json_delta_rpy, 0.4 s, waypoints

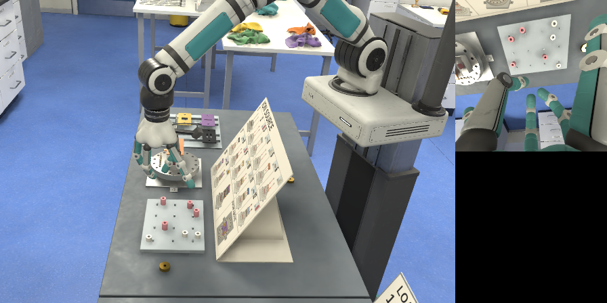R 674 77 165, -1 -1 -100, 98 18 -1, 23, tips 0 -20 146, 113 -37 129, 11 16 147, -11 16 146, -112 -36 130. Base. Camera 911 1027 793, -35 -79 -50, -93 37 8

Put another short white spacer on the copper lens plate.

{"arm": {"position": {"x": 41.4, "y": 78.6, "z": -104.5}, "rotation": {"roll": 0.3, "pitch": -0.3, "yaw": 22.1}, "index": {"index_x": -0.8, "index_y": -0.1, "index_z": 0.8}, "middle": {"middle_x": 0.3, "middle_y": -0.7, "middle_z": 0.0}, "ring": {"ring_x": 0.5, "ring_y": 0.4, "ring_z": 0.2}, "little": {"little_x": -1.0, "little_y": -0.1, "little_z": -1.0}}}
